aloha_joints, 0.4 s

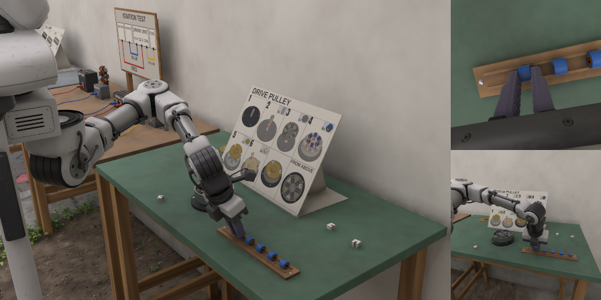R joints -38 100 96 136 -72 -86 72, 612 -150 31, 37 6 -93, 14 -99 -1, 14. Torso joints 627. Base. Camera 104 -1110 676, 42 83 -37, 89 -46 -4
[-0.666, 1.743, 1.671, 2.379, -1.255, -1.495, 1.259, 0.13, 0.627, 0.000, 0.000, 0.000]

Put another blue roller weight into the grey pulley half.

[-0.719, 1.799, 1.537, 2.357, -1.430, -1.534, 1.289, 0.11, 0.628, 0.000, 0.000, 0.000]
